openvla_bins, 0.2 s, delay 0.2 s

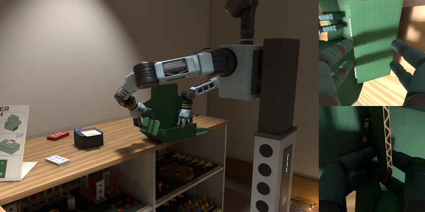R 152 150 1686, -8 99 10, -64 3 -77, 0, tips 18 0 127, 19 15 130, -19 7 127, -19 -9 126. L -60 86 1493, 53 63 57, -55 76 -34, 52, tips 19 35 131, 19 -33 131, -19 -37 131, -19 37 131. Base. Camera 1230, 0 -98 -18

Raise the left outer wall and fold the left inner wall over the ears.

128 128 128 128 128 128 0 128 128 128 128 128 128 128 128 128 128 128 128 125 131 126 138 130 118 95 128 128 128 128 129 128 128 127 128 128 129 128 128 128 128
